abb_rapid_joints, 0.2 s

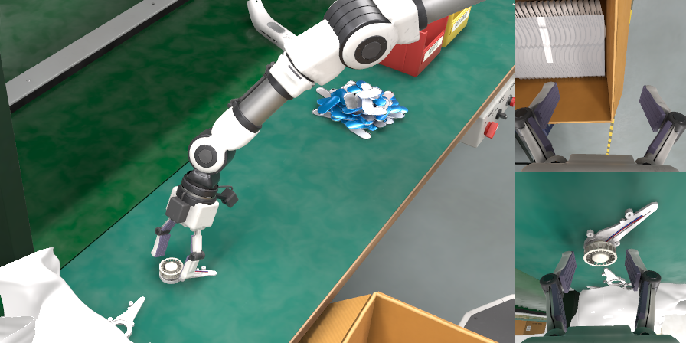R joints 77 37 37 46 -26 -64, 618 -654 782, 42 -7 -91, 17 98 0, 62. L joints 123 0 99 0 -24 0, 563 247 979, 0 0 -100, 0 100 0, 96. Torso joints 778. Camera 1451 13 1875, -66 -40 -64, -55 83 4
T_ROB_R: MoveAbsJ [76.8,37.3,37.4,46.4,-25.7,-64.4], vmax, fine, tool0;
T_ROB_R: g_MoveTo 62.4;
T_ROB_L: MoveAbsJ [123.3,0.0,98.8,-0.1,-24.4,0.0], vmax, fine, tool0;
T_ROB_L: g_MoveTo 96.0;
Set_torso [778.3];

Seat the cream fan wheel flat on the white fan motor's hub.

T_ROB_R: MoveAbsJ [80.3,38.2,41.7,45.8,-24.1,-66.2], vmax, fine, tool0;
